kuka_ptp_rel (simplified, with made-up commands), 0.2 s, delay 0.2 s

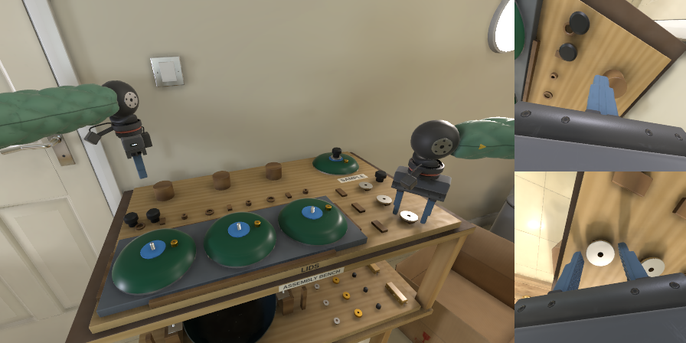R joints 111 72 -109 134 -85 86 -64, 553 -327 41, 0 0 -100, 82 57 0, 53. L joints 115 49 -111 90 106 -87 -37, 851 349 143, 0 0 -100, 97 26 0, 0. Torso joints 472. Base. Camera 182 187 455, 85 -23 -47, -28 -96 -4

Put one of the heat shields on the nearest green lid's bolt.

R: PTP_REL {A1 0.35, A2 -0.20, A3 0.43, A4 -0.08, A5 0.67, A6 0.52, A7 0.11}
R: GRIP(36.0)
